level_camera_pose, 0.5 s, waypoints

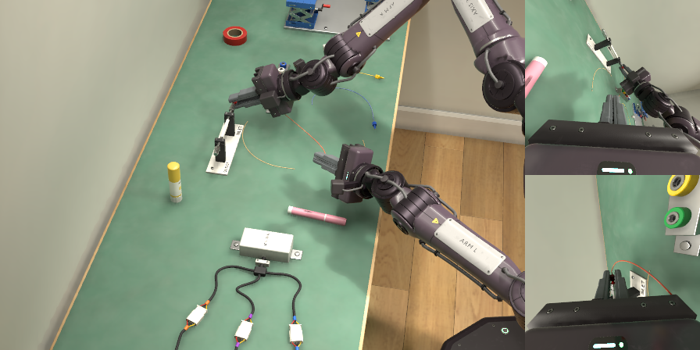R -57 1244 1564, -88 45 18, 44 89 -10, 8. L 124 1225 1349, -61 26 75, 18 -88 45, 0. Camera 1305, 0 69 73, 100 0 0
R486811641412545518544589490008 L531806587439526575518412545000

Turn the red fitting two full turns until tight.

R486811641433573513571569485000 L531806587439525575518412545003
